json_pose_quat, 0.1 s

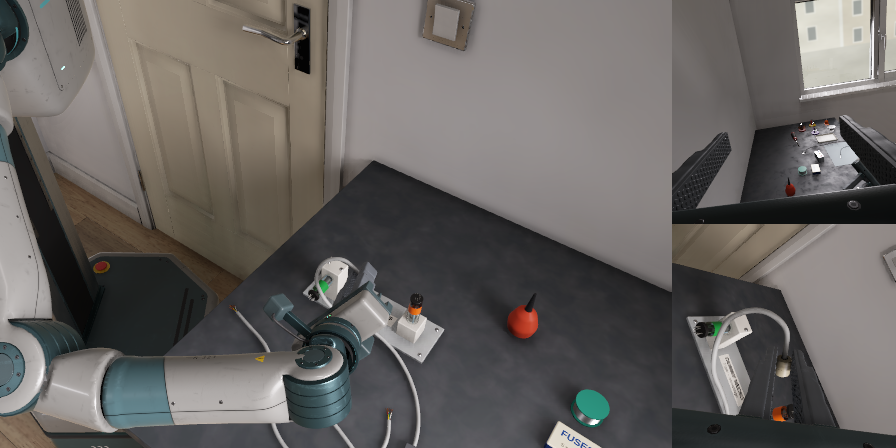R 627 -390 925, 26 90 -35, 69 8 72, 17. L 488 -100 1339, 77 -63 -7, -63 -78 0, 128. Camera 555 -940 1575, 4 71 -70, 100 -2 3
{"right": {"position": [0.627, -0.390, 0.925], "rotation": [0.117, -0.385, -0.727, -0.557], "gripper": 0.017}, "left": {"position": [0.488, -0.100, 1.339], "rotation": [0.228, 0.690, -0.245, 0.641], "gripper": 0.128}}

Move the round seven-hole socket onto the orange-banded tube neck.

{"right": {"position": [0.653, -0.390, 0.931], "rotation": [0.144, -0.518, -0.591, -0.601], "gripper": 0.000}, "left": {"rotation": [0.228, 0.690, -0.245, 0.642]}}
